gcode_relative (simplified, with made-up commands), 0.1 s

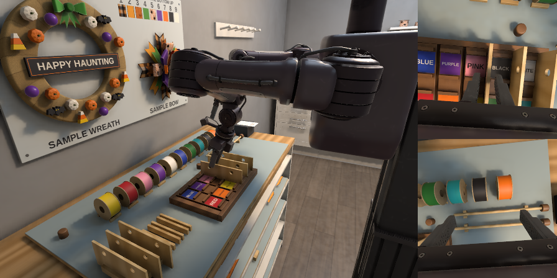R 604 -294 214, 37 0 -93, 0 -100 0, 110. L 472 -3 106, 33 0 -94, 0 -100 0, 24. Base. Camera 72 709 527, 47 -80 -37, -87 -50 -3

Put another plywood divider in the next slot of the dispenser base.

T2 G91 G1 X0.7 Y15.8 Z9.2
